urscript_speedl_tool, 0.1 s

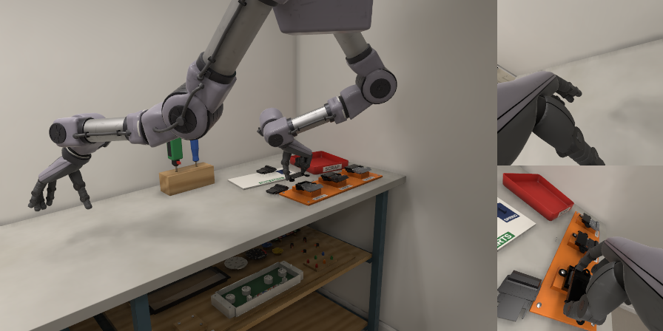R 145 421 1271, -1 100 4, 86 -2 50, 32, tips 16 15 124, 23 78 125, 5 45 62, -12 43 55, -28 40 51. L -472 369 938, 0 100 0, 98 0 -18, 96, tips 15 12 123, 26 -105 124, 5 -106 125, -16 -106 122, -40 -102 103. Base. Camera 1298, -1 29 96, 100 3 0

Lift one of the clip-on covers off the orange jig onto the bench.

speedl(in_tool([-0.044, -0.206, 0.002, 0.00, 0.30, -0.08]), a=5) # right
rq_move(205) # right
set_thumb([-0.005, -0.016, 0.004]) # right
set_index([-0.002, 0.027, 0.016]) # right
set_middle([0.000, 0.000, 0.000]) # right
set_ring([0.000, 0.000, 0.000]) # right
set_little([0.000, 0.000, 0.000]) # right
speedl(in_tool([0.000, 0.000, 0.000, 0.00, 0.00, 0.00]), a=5) # left
rq_move(0) # left
set_thumb([0.000, 0.000, 0.000]) # left
set_index([0.000, 0.000, 0.000]) # left
set_middle([0.000, 0.000, 0.000]) # left
set_ring([0.000, 0.000, 0.000]) # left
set_little([0.000, 0.000, 0.000]) # left
set_base([0.000, 0.000, 0.00])
